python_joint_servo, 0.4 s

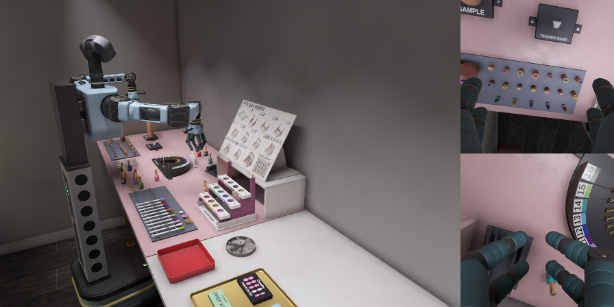R joints 86 53 -92 107 -94 86 123, 460 -210 910, 0 0 -100, -36 93 0, 18, tips 19 -18 131, 19 17 131, -19 17 131, -19 -17 131. L joints 44 101 -36 119 -79 94 -68, 356 421 1016, 0 0 -100, 0 -100 0, 112, tips 19 66 131, 19 -66 131, -19 -66 131, -19 66 131. Torso joints 683. Base. Camera -332 -1659 1458, 54 77 -33, 82 -58 -1
right.servo_j([1.494, 0.926, -1.602, 1.864, -1.645, 1.498, 2.147])
right.gripper.move(0.018)
right.move_thumb(0.019, -0.018, 0.131)
right.move_index(0.019, 0.017, 0.131)
right.move_middle(-0.019, 0.017, 0.131)
right.move_ring(-0.019, -0.017, 0.131)
left.servo_j([0.767, 1.758, -0.625, 2.069, -1.381, 1.638, -1.187])
left.gripper.move(0.112)
left.move_thumb(0.019, 0.066, 0.131)
left.move_index(0.019, -0.066, 0.131)
left.move_middle(-0.019, -0.066, 0.131)
left.move_ring(-0.019, 0.066, 0.131)
torso.move(0.683)
base.move(0.000, 0.000, 0.000)

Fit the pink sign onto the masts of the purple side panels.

right.servo_j([1.476, 0.461, -1.644, 1.501, -1.647, 1.448, 1.649])
right.gripper.move(0.019)
right.move_middle(-0.019, 0.018, 0.131)
right.move_ring(-0.019, -0.018, 0.131)
left.servo_j([0.768, 1.760, -0.626, 2.070, -1.379, 1.637, -1.188])
